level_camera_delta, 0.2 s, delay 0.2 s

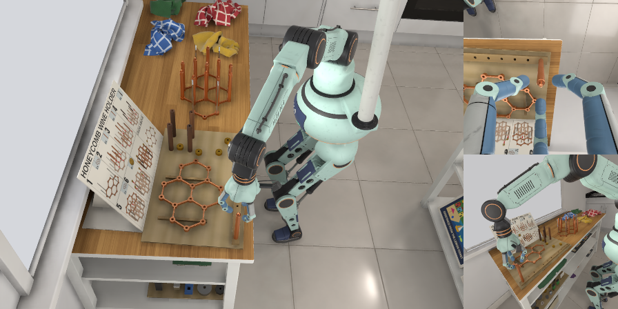R 80 1012 686, 0 100 0, -50 0 -87, 40, tips 0 -28 147, 24 14 147, -24 14 146. Base. Camera 1189, 4 75 66, 100 -6 0

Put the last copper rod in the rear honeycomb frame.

R498519500499500500487t500509500i492496500m507496500
